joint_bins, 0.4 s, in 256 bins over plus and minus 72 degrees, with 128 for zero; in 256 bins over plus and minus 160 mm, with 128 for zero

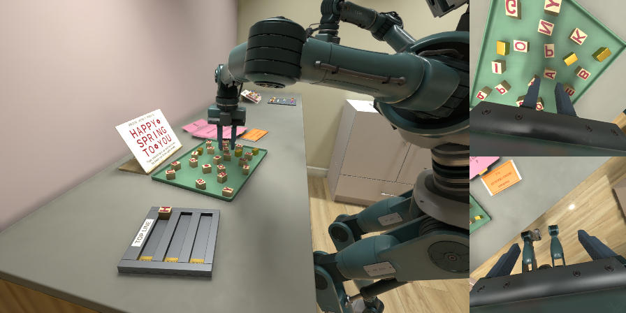R joints 127 37 -98 104 -58 97 -114, 394 -136 276, 0 0 -100, 0 -100 0, 110. L joints 105 52 -113 93 -82 78 -18, 494 293 63, 0 1 -100, -83 -56 0, 29. Torso joints 332. Base. Camera 60 784 338, 57 -70 -43, -77 -64 3

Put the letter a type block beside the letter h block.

128 128 128 128 128 128 128 255 126 125 128 127 127 126 130 67 128 128 128 128
